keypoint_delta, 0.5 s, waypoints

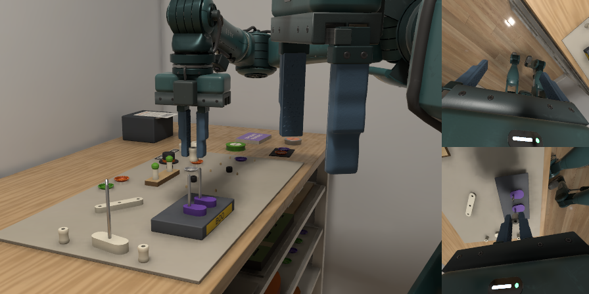R -43 183 742, 0 100 0, 96 0 -28, 15. L 73 80 367, 0 100 0, -14 0 99, 110. Base. Camera 1165, 0 24 97, 100 0 0

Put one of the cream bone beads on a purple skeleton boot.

R496499489504500497493500500 L500500500
